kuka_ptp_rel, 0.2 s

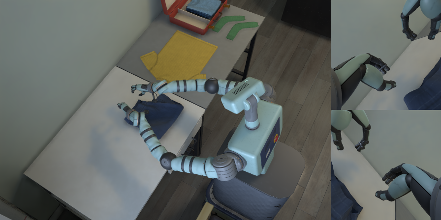R joints 85 15 -43 42 30 -42 51, 802 3 235, 46 12 -88, 85 22 47, 31, tips 13 18 105, 18 61 105, 3 61 105. L joints 73 30 -33 58 42 -44 35, 802 138 234, 46 -11 -88, -86 21 -47, 31, tips 12 -18 105, 18 -61 106, 4 -61 106. Torso joints 159. Base. Camera -46 842 1955, 31 -41 -86, -85 -53 -6

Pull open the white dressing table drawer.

R: PTP_REL {A1 -0.73, A2 0.71, A3 0.31, A4 2.65, A5 -0.48, A6 -1.68, A7 1.15}
L: PTP_REL {A1 -0.64, A2 0.50, A3 0.37, A4 2.05, A5 -0.46, A6 -1.14, A7 1.10}
L: GRIP(31.0)
SET_base({forward -16.6, left 0.0, turn_left 0.00})
